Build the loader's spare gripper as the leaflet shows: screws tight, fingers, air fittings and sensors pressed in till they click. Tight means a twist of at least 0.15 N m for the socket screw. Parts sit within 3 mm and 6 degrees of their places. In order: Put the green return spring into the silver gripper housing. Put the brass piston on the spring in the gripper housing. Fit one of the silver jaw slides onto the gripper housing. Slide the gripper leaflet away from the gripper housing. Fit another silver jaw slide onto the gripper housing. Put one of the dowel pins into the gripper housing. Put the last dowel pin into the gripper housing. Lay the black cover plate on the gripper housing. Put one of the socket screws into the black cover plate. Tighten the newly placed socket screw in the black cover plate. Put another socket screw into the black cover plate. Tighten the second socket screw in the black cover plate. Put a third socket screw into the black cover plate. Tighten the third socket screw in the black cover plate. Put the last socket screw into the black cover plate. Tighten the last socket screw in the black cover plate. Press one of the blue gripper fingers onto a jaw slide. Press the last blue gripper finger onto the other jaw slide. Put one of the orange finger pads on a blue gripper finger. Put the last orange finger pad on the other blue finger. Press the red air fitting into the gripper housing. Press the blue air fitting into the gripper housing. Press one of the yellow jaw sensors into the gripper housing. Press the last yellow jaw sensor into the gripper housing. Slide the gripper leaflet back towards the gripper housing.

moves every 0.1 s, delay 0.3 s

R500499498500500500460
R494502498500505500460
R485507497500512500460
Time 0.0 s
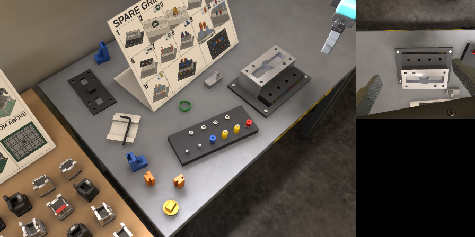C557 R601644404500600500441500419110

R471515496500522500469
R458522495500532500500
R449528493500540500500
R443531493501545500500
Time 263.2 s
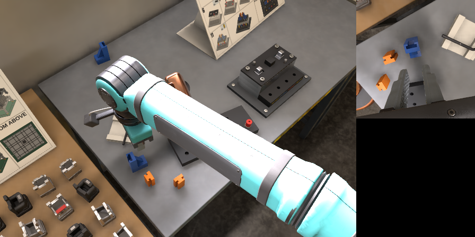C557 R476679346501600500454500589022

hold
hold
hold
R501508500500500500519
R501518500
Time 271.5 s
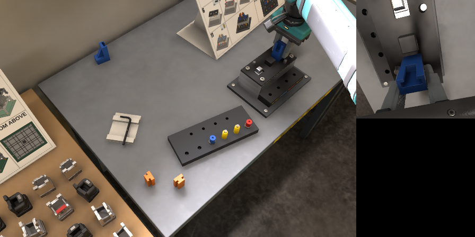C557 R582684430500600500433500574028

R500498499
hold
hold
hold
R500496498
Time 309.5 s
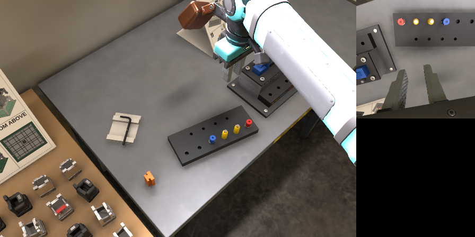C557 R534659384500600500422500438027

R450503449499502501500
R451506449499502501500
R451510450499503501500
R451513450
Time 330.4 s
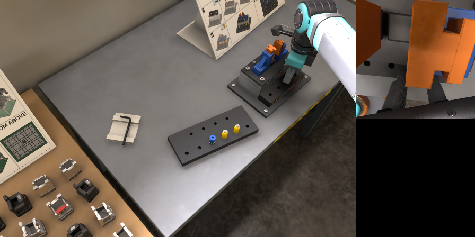C557 R588694414500600500547500588026

R501474499
R500466499
R498465498
R493472493
R485479486
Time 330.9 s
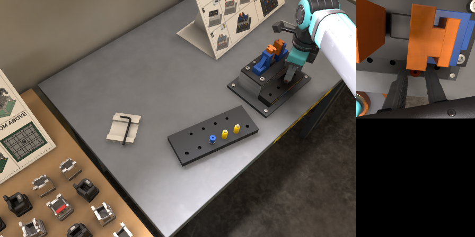C557 R588689414500600500547500588026

R472486475500501500500
R460490465
R451493457500502500500
R448495454500502500500
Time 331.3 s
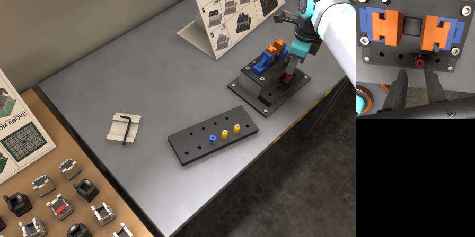C557 R585681411500600500547500588026

R447496453
R446497453500502501500
R446498452500502501500
R446499452500502501500
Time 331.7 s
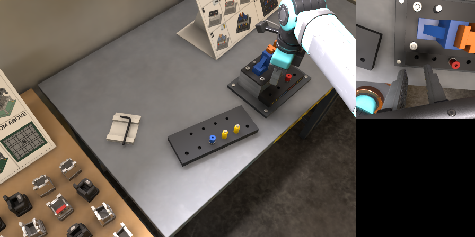C557 R568679396501600501550499587026

R446501452499502500500
R446503453499502500500
R446506453499502501500
R448510455500502501500
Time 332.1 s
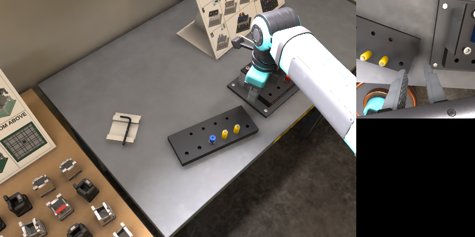C557 R550679381501600501552499586026

R453515459500502501500
R462519466
R475521477
R486519487
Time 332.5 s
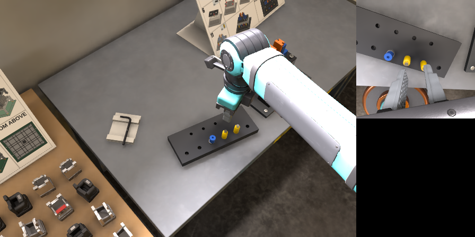C557 R533682367501600501554499584026

R495512495
R498506498
hold
hold
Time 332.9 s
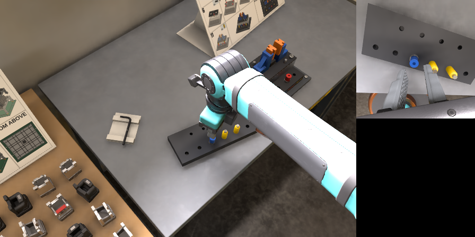C557 R526688361501600501554499584026

hold
R501505499500501500504
R501511499
R501518499
R500520500
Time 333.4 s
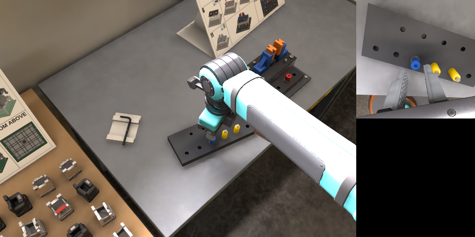C557 R526689361500600500554500584029

R500519499
R500515499
hold
R501503499
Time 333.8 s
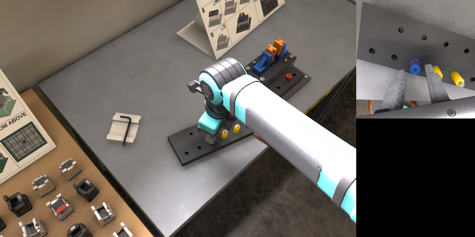C557 R526694361500600500555500584030

hold
hold
hold
R500499499500500500470
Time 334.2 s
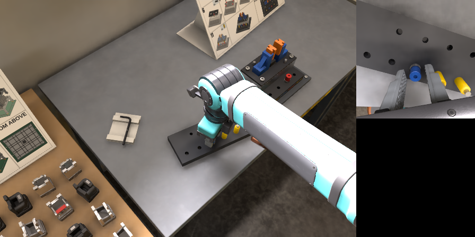C557 R526698361500600500555500584030

hold
hold
hold
hold
hold
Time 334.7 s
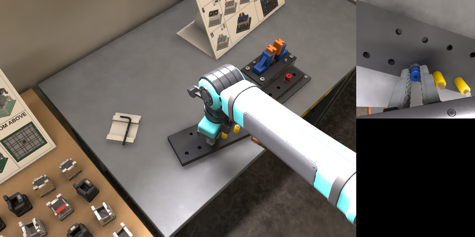C557 R526698361500600500555500584016

R500497498
R500488498
R501475499
R503459501
R507448505
R516446513
R527450521500499500500
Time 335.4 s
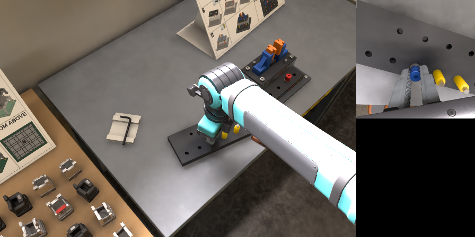C557 R526694361500600500555500584016

R539460531
R547470538
R552480543
R555488545
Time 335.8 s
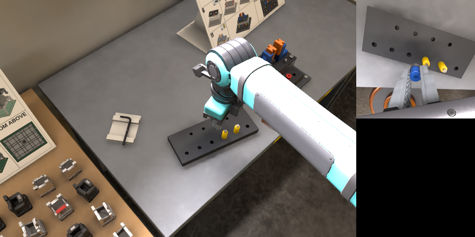C557 R532677366500600500555500584016

R556494545
R557498546
R556503546
R556507546501499499500
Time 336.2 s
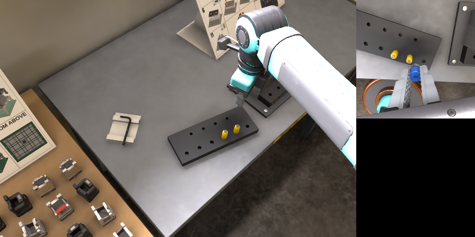C557 R546671378500600500554500584016

R554515544
R550522540
R540531532
R529536523
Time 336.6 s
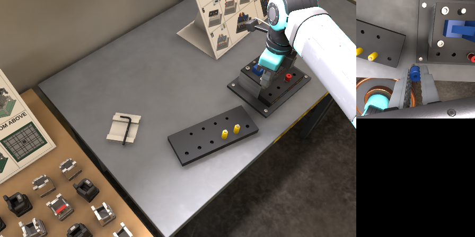C557 R564672393500600500554501584016

R517534513
R509528505
R503517501
hold
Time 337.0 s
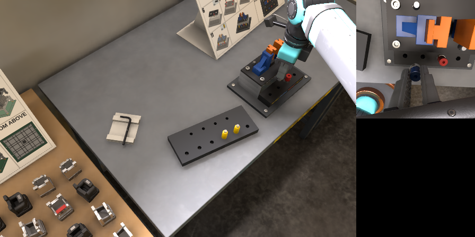C557 R579682406500600500553500585016

hold
hold
hold
R500500499
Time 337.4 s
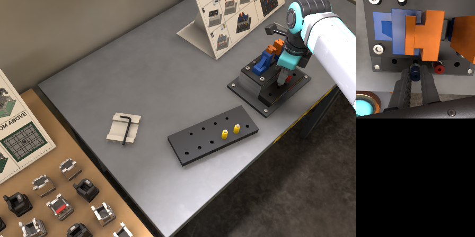C557 R580688407500600500553499585016

R501502499
R501503499
R501504499
R500504499
R500505499
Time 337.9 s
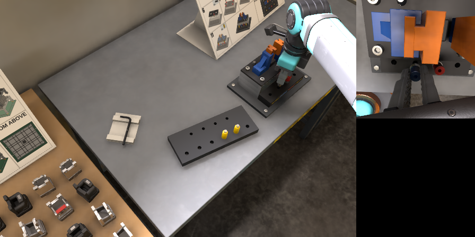C557 R580689407501600500553500585016

R500505499
R500505499
R500505498
R500505498
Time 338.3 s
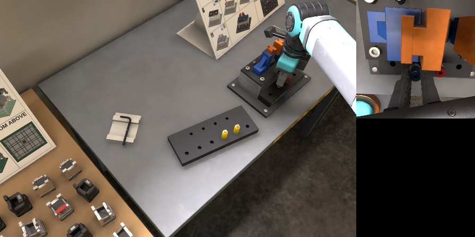C557 R580691407501600500553500585016

R501506498
R501505499
R501505499
R500505499
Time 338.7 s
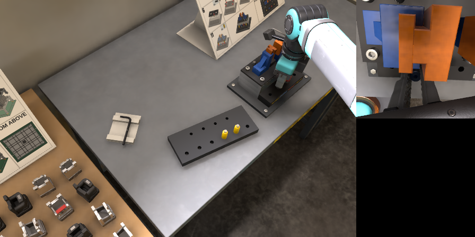C557 R580693407500600500553499585015

R500508499
R500510499
R500512499
R500499499500500500500
hold
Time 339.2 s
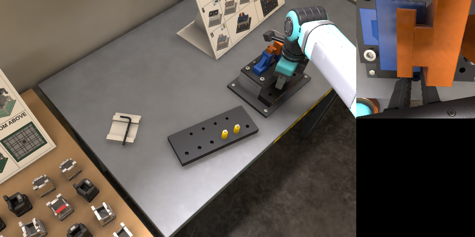C557 R580694407500600501553499585015

hold
hold
hold
hold
R501496499500500500500
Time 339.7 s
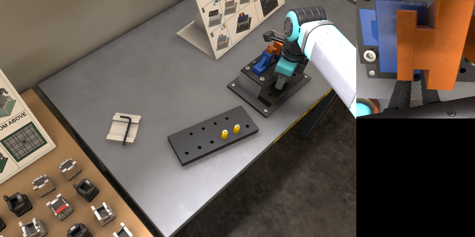C557 R580694407500600500553499585015

R501495499
hold
hold
hold
hold
hold
R500498499
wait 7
R500499499500500500511
hold
hold
hold
R500495498
